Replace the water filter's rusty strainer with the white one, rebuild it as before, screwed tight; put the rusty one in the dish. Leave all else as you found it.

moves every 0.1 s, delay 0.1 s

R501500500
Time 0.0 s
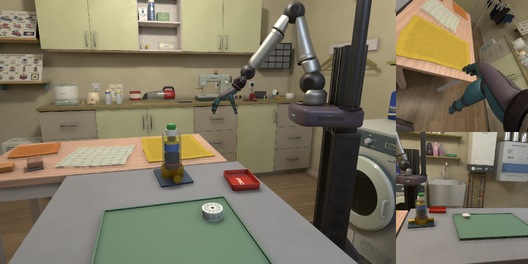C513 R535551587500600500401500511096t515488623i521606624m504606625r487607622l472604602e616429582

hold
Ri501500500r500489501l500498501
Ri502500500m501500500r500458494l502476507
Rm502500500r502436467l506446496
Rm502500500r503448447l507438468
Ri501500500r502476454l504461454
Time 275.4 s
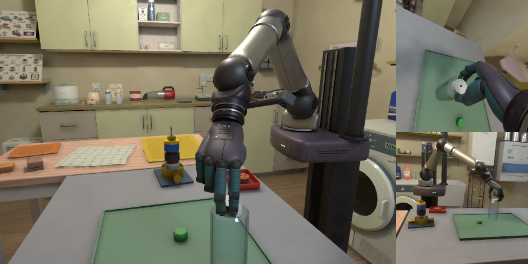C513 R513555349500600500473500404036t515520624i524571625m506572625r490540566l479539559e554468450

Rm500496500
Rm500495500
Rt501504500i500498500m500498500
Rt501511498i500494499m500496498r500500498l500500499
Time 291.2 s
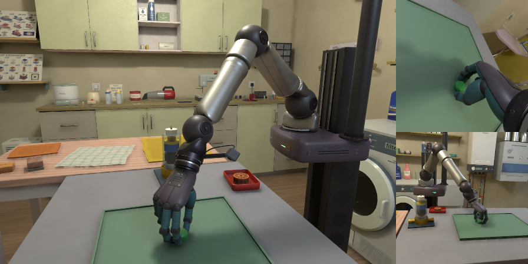C513 R489587374500600500454500411031t515523624i524569625m506569625r490540566l478539560e540477454

Rt500499500i500495500m499500500
Ri500497500m500501500
Rt500508499i500497499m500496499r500500499l501500499
Rt501517496i499494498m500492497r500500497l501500497
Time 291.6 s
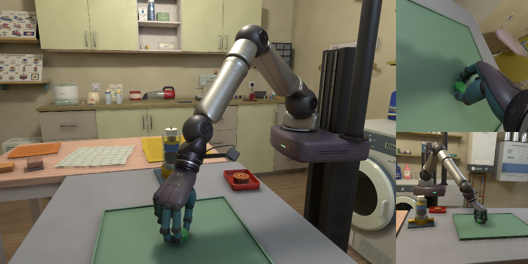C513 R489587374500600500454500411029t515522624i524565626m506567625r490540566l478539560e540477454

R501499501
R501494501t501515496i499494498r500500497
R500487502t501513497r500500497l501500497
R499478510500499500500
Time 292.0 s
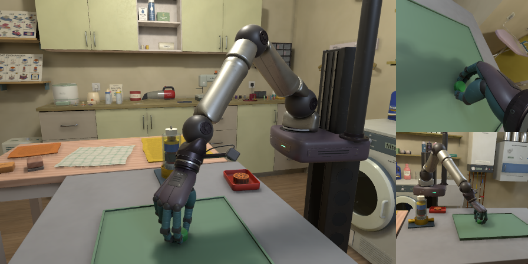C513 R489587374500600500454500411025t515526624i524565625m506566625r490540563l479539557e540477454

R498471520r500500497e506481517
R496465534r500500497l500500498e506475529
R495460544500499500500e507471538
R493458552500498500500r500501497l500500498e507471545
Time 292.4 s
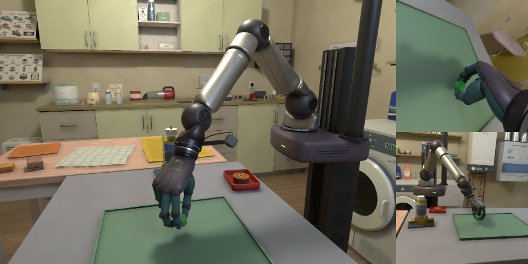C513 R489579379500600500455500411025t516526624i524565625m506566625r490540560l479539554e542472459

R492458556l500501498e509472548
R492460558500498499500t501514497e511475548
R493461559500498499500t501516496i499493498m500492497r499501499e514477546
R493462560500498500500t501518495i499492498m500491497l500501499
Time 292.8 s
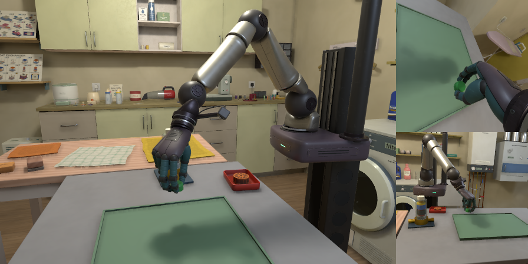C513 R486565396500600500456500410025t516526624i524565625m506566625r490541557l479540552e545462475

R493463560500498500500t501519495m500490497r499501499
R492464561r500502499l500501499
R492465561500498500500i498491497m499490496
R492466562
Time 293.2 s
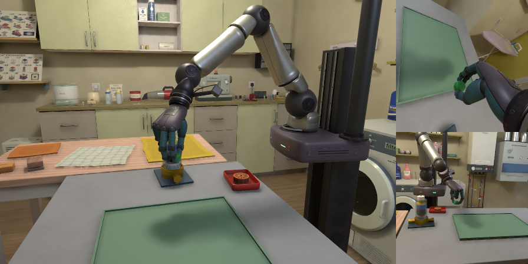C513 R483553416500600500458500409024t516526624i524565625m507566625r490542556l478541551e551455489

R492467563500498499500
R492469564500498499500t501515496i499493498m500491497
R492471564t501517495i499492498
R492474564500498500500t501515496i499493498
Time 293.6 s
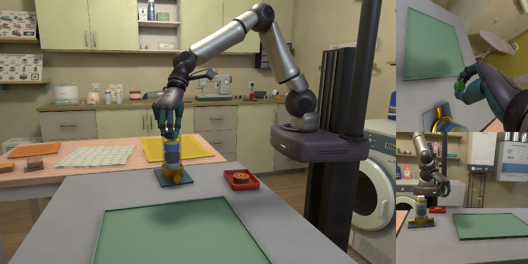C513 R480543436500600500460500408024t516526624i524564625m506566625r490543556l478542551e558451499

R492479564t501517495i499492498m500490496
R492489558500498500500t500512497i499494498m500493497
R494499549
R496506535
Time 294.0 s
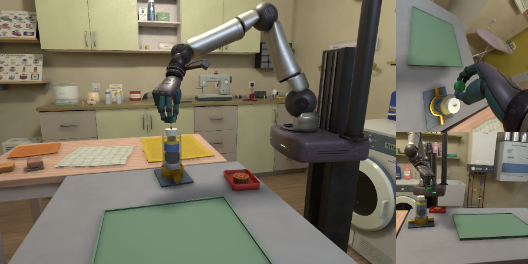C513 R477536456500600500462500408024t516526624i524565625m506566625r490543556l478542551e562450506

R498509523
R499507512
hold
R501501502
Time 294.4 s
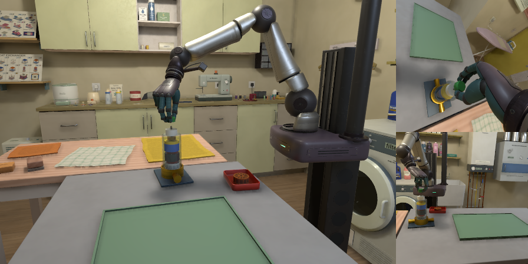C513 R476538465500600500462500407024t516526624i524564625m506566625r490543556l478542551e561450510

hold
hold
R501501500
R501504500
R502505500
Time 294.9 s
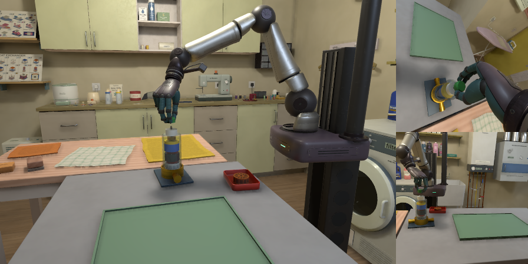C513 R476539466500600500462500407024t516526624i524564625m506566625r490543556l478542551e561451510

R502506500
hold
hold
hold
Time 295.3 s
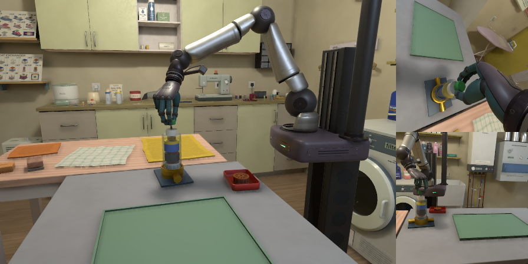C513 R476540466500600500462500407024t516526624i524564625m506566625r490543556l478542551e560451510

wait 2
R502500500
R502501500
R502502499
R501503500
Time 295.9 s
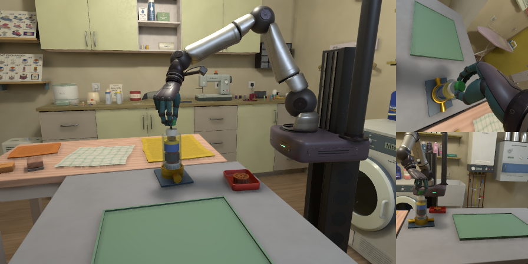C513 R476541466500600500462500407024t516526624i524564625m506566625r490543556l478542551e560451510

R501504500
R501505500
R501505500
R501504500
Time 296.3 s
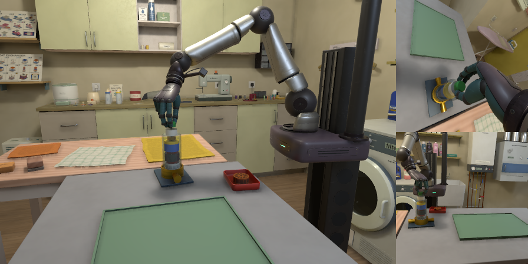C513 R476543465500600500462500407024t516526624i524564625m506566625r490543556l478542551e560451510

R501504500
R501503500i499496499
R501504500t500514496m500493498
R501503501t500516496i499495499m500492498
R501502501t500518495i499494499m500491497
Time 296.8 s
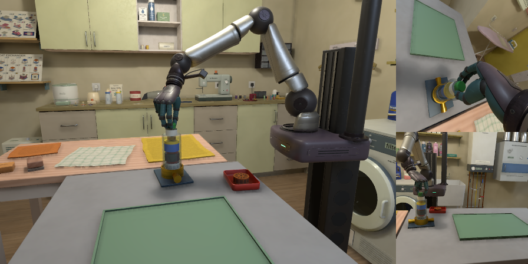C513 R476544465500600500462500407024t515525624i524564625m506565625r490543556l478542551e559452511

Rt500519495i499493499
Ri499493498
hold
R501501500
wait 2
R501501500500512500500
R500501500500526500500
R500501500501540500500
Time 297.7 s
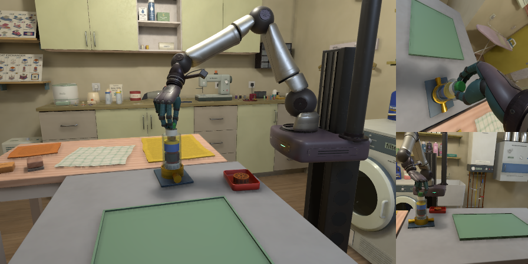C513 R476543465500600500457500410024t515525624i524563625m506565625r490543556l478542551e560451510

R500502500501550500500
R500502501500551500500
R500501501500547501500
R500501501500542501500
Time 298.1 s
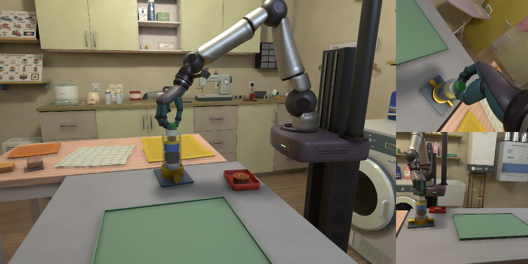C513 R476544465501600500418501443024t514526624i524563625m506565624r490543556l478542551e569446501

R500501501500538501500t502519495
R500501501500537501500
R500501501500537500500
R500501501500537500500
